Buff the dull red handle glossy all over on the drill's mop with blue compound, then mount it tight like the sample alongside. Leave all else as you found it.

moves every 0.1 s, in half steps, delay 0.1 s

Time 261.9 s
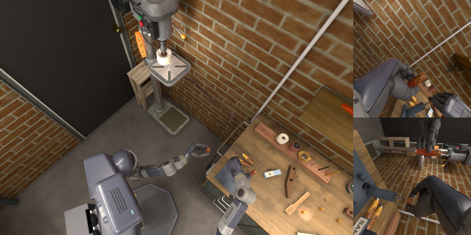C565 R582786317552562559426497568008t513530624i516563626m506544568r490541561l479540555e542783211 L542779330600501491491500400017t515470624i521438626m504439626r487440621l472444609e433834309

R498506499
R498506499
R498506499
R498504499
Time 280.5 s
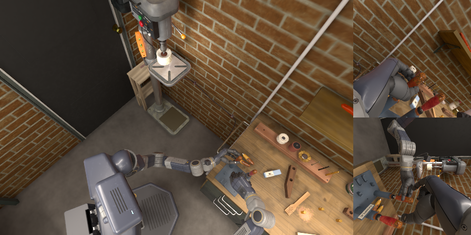C565 R578761290539572558418498557047t515504624i515589626m506543574r490540566l478539560e545768199 L583777318595506468467507406016t515470624i520438626m505439626r487440621l472444609e467823329

R495496507500524517500 L501502506500534500500t500491498i500505499m500503499r500501500
R493494507501528520500 L499502504500530500500t500501500i500499500m500499500r500499500l500499500
R493492507501530520500 L498502503500520500500t500502500i499498500m501498500r500498500l500497500e490484542
R493492507501530520500 L498500503500510500500t500503500i499497500m501497500r500496500l500496500
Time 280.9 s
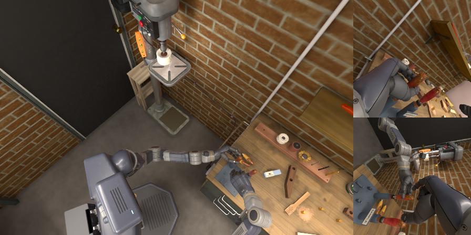C565 R577760291539577550431489571047t515504624i515589626m506543574r490540566l478539560e545768198 L583778319585505447447507416020t516472625i520437626m505438626r486439621l472444609e462821338

R494492505501530520500e498496489 Lt499503500i500496500m500496500r500495500l500495500
R494492505502530521500e500490490 Lt499510499i501489499m500489499r500489500l500484500
R493492507502530521500 Lt500511500i501488499m499488499r501488500
R491494506499530522500 L492498501t500507500r501490500l499485500
